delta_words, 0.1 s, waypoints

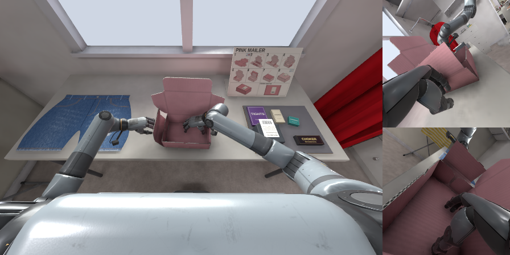R 19 651 379, -1 100 5, -98 -2 21, 88, tips 17 -6 123, 28 98 125, 6 99 124, -17 99 121. L -217 619 361, 42 90 13, -85 44 -28, 18, tips 17 -29 123, 25 -64 124, 6 -64 124, -14 -64 121. Base. Camera 668, 0 85 53, 100 0 0

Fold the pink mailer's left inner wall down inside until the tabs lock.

R right 2 down 15 near 2 tipaway 0 close 15t500507501i500500500m500500501r500500500 L right 21 up 5 away 3 cw 3 tipright 2 close 7t500496500i500504500m500503500r500503500 B500500499
